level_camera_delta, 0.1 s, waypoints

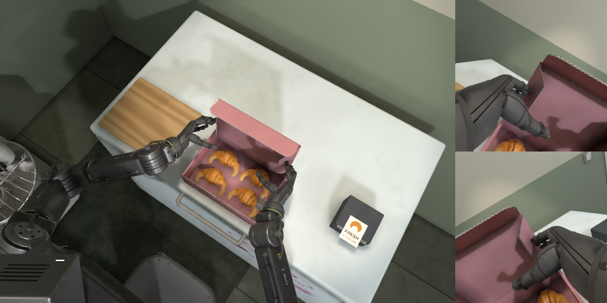R 134 970 326, -32 34 88, 94 0 34, 79, tips 13 -5 104, 18 86 105, 3 87 105, -10 87 102, -23 86 86. L -40 971 443, 94 35 3, 3 0 -100, 77, tips 13 4 105, 18 -84 106, 3 -85 105, -10 -85 102, -22 -80 90. Base. Camera 1183, 0 93 37, 100 0 0

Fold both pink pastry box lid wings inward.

R562499453500484499490t500506500i500501500m500491500r500491500l500496503 L438499532500516500492t500492501i500501501m500503500r500506500l499500500 B500500500
